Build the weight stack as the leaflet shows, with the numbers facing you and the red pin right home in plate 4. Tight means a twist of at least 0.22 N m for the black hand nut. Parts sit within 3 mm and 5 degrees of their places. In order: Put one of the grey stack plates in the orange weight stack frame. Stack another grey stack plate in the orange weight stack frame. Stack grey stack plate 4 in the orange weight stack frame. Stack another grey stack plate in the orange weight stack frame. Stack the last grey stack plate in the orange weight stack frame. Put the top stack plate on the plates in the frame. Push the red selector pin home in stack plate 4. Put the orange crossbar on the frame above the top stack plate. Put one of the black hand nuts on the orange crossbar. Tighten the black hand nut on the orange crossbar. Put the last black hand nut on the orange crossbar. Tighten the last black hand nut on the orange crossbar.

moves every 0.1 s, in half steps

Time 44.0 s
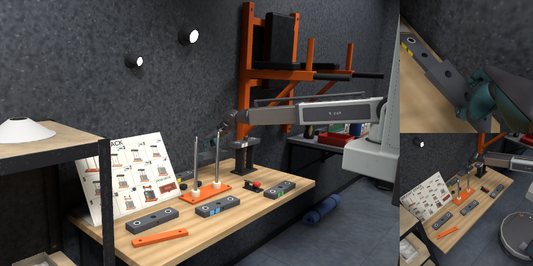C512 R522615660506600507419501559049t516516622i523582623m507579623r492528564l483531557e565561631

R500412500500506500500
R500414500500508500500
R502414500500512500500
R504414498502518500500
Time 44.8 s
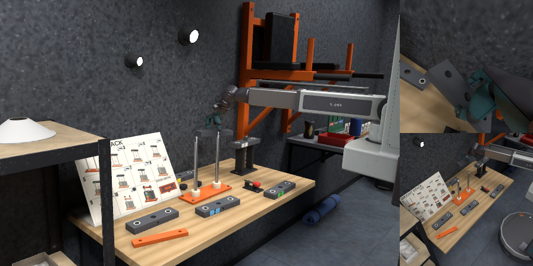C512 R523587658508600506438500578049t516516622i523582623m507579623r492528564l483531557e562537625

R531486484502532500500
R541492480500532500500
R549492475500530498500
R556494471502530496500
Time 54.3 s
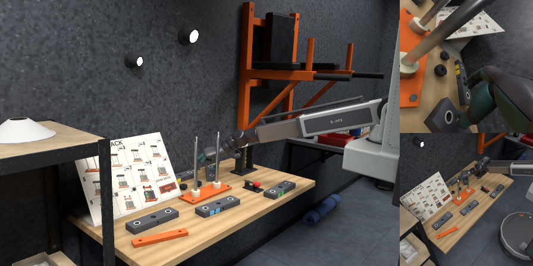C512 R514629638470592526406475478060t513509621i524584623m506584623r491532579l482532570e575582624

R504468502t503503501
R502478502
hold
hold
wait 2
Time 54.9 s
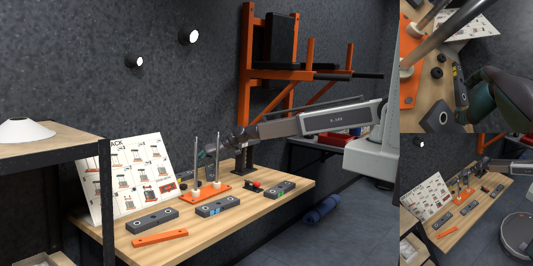C512 R514626638470592526406475478058t515511622i524584623m506584623r491532579l482532570e576578624

R514504503496504502500
R528506502494506504500
R542512504492510508500
R550522503491512511500
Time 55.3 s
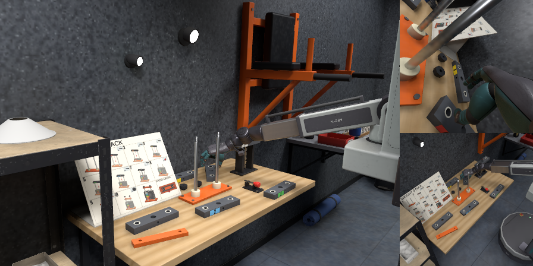C512 R519627638468592524406471483058t515511622i524584623m506584623r491532579l482532570e582581623

R538534502492510508500
R518542503
R502542504498502500500
R494534502498500500500
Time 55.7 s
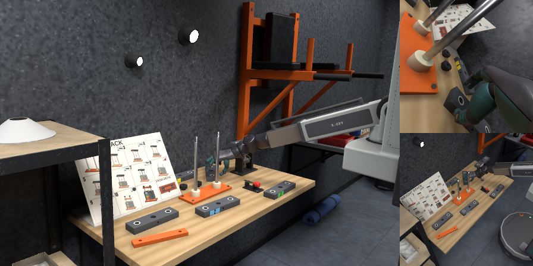C512 R524635638465591522406467489058t515511622i524584623m506584623r491532579l482532570e587589622

R486522503
R478508503
R474500503
R472498504
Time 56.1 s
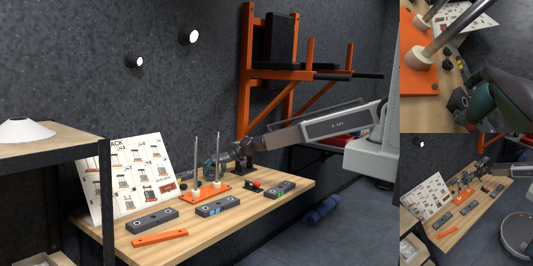C512 R520638639465591522406467489061t516508622i524584623m506584623r491532579l482532570e583591623

R470500506
R470500506
R472500506t497504500
R476500505t496505499
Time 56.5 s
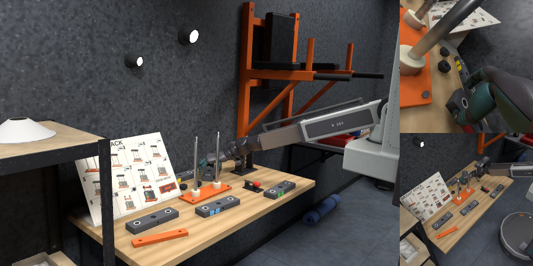C512 R515638639466591522406467489062t517508622i524584623m506584623r491532579l482532570e578591624

R480500505
R486500505t496506499
R492500504t496506499
Rt496505499
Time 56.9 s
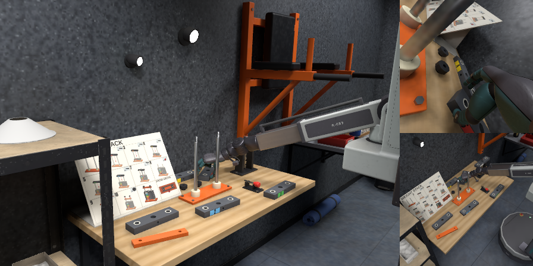C512 R512638639466591522406467489060t516510622i524584623m506584623r491532579l482532570e575592624

Rt495505499
hold
hold
R502496502t498501500i500502500m500502500
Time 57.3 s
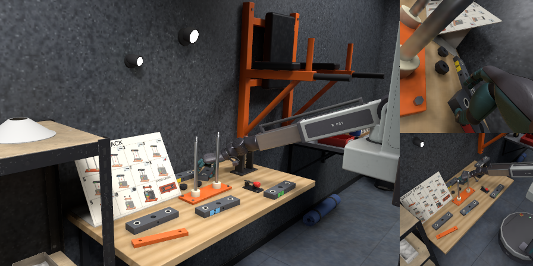C512 R512638639465591522406467489057t514512622i524584623m506584623r491532579l482532570e575592624

R506494502t498496500i500505500m500505500
R510490501t499491500i500508499m500508499
R514486503t502487500i500510498m500510499
R524478505500502498500m500508500
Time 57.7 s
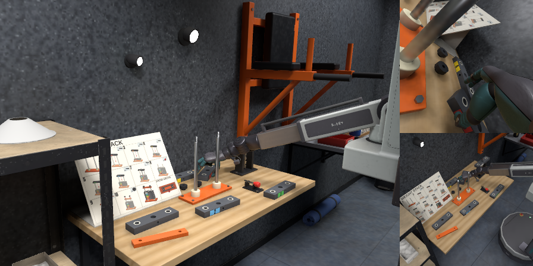C512 R514636639465591522406467489073t512504622i524592622m507592623r491532579l482532570e577590624

R527474513498504494500t503494500
R509478546495510478500
R488484579492518462500
R483484591492524456500
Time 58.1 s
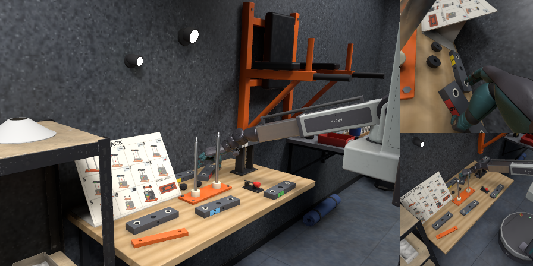C512 R516632648481596520402481497083t515498622i524596621m507597623r491532579l482532570e573581631

R486486581492526460500
R493500550495518474500
R497516522497510488500
R500516504
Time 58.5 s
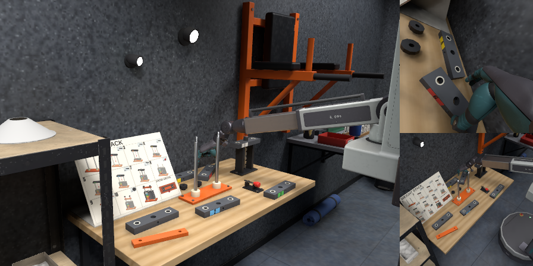C512 R515632660503599517401502511083t515498622i524596621m507597623r491532579l482532570e562576639

hold
hold
hold
hold
R500512502500502500500
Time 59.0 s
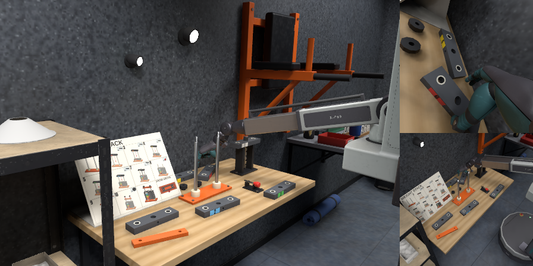C512 R515633660504598517401502511083t515498622i524596621m507597623r491532579l482532570e562576639

R500524502500504500500
R500536502500504500500
R500540502
R500532502
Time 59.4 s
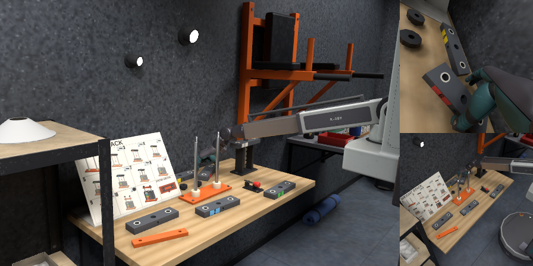C512 R515640660504598517401502513083t515498622i524596621m507597623r491532579l482532570e561583639

R500516502
R502506502
hold
hold
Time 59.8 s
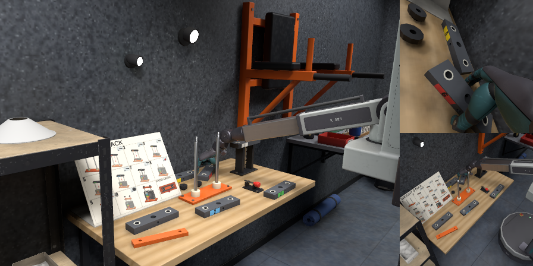C512 R515642660504598517401502513083t515498622i524596621m507597623r491532579l482532570e561585639

hold
R498500500t500504500i500486502m500497500
R496500500t500505500i500485502m500496500
R496500502t500505500i500487501m500496499
Rt500504500i500493500m500496500
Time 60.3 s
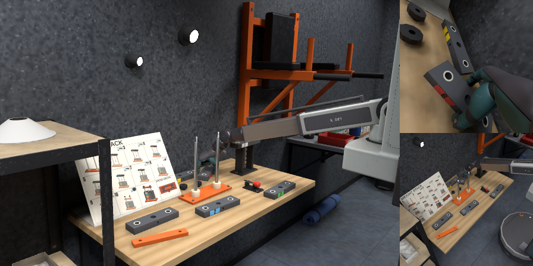C512 R514642660504598517401502513070t515503622i524582623m506593623r491532579l482532570e560585639

R498500502t500504500i500494500m500495500
Rt500504500i500494500m500494500
Rt500504500i500495500m500495500
Rt500499500i500495500m500495500
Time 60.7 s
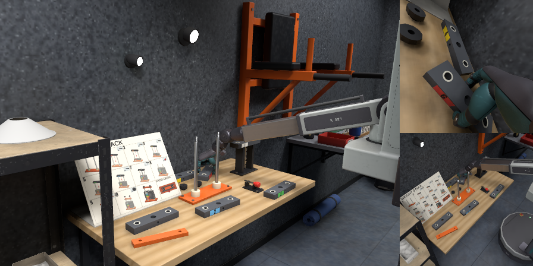C512 R514642660504598517401502513060t515506622i524576623m506587623r491532579l482532570e560585639

Ri500501500m500495500
Ri500501500m500495500
Rm500495500
Rm500495500
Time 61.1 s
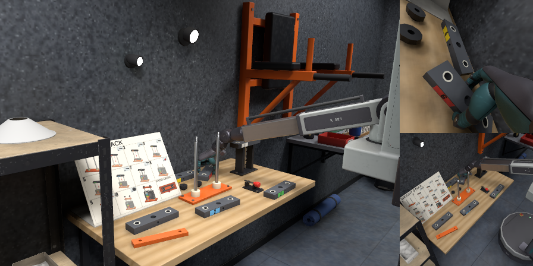C512 R514642660504598517401502513059t515505622i524576623m506581623r491532579l482532570e560585639

Rm500495500
Rm500495500
Rm500495500
Rm500495500
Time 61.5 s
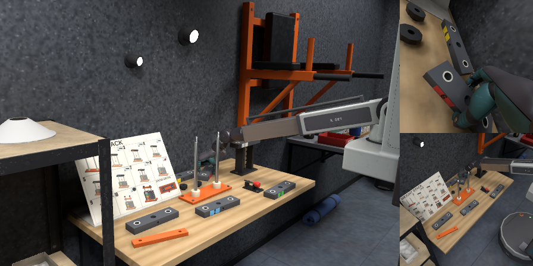C512 R514642660504598517401502513056t515505622i524576623m506575623r491532579l482532570e560585639

Rm500495500
Rm500495500
Rm500498500
Rt500512500i499494500m500495498r500499498l500500499
Rt501525498i499488499m499489496r500499496l501499496
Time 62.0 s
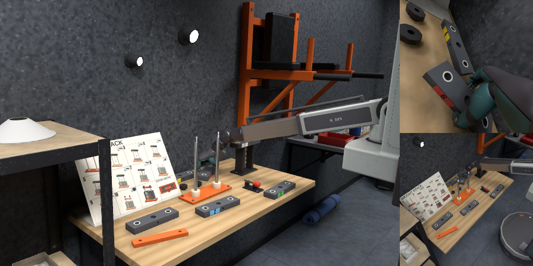C512 R514642660504598517401502513053t515506622i524576623m506571623r491532578l482532570e560585639

Rt502534494i498483497m499484493
R500498502m499484494r500499496l502499496
R500496502t502535491i498478496m500479493r500499496l502500496
R498494502r500499496l501500496
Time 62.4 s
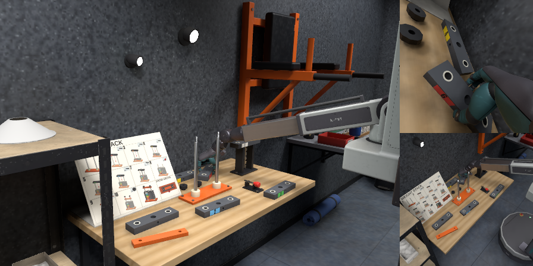C512 R514642660505598517401502513048t515510623i523575623m506571623r491530574l483531565e560585639

R498488502r500499496l501499496
R500482500r500499496l500499496
R500476500r500499496l500500496
R500470500r500499496
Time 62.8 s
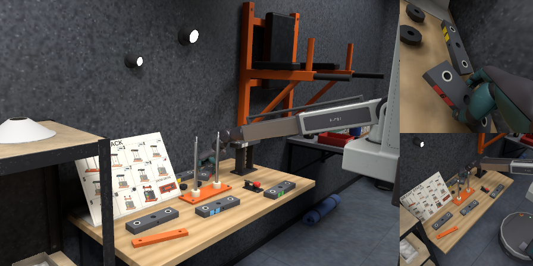C512 R514641660504598517401502513048t517509623i524575623m508571624r492529569l483530559e560584639

R500468502r500500496l500501498
R502460500t500534490m498478491r500500496
R502466498
R502476498t501535490i498479496m498479492r500500496
